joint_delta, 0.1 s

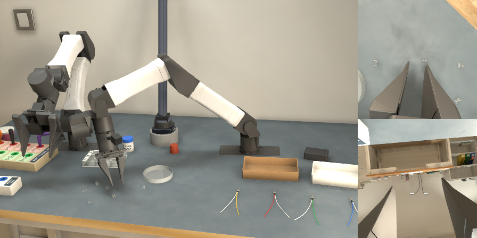R joints 1 -38 148 10 89 -4, 356 -296 121, 86 3 -51, -7 100 -6, 75. L joints 64 50 60 74 116 -90, 365 -66 42, 38 24 -89, 43 -90 -6, 26. Camera 1436 312 669, -91 -16 -37, -15 99 -5

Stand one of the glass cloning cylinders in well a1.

L500500499500501496500
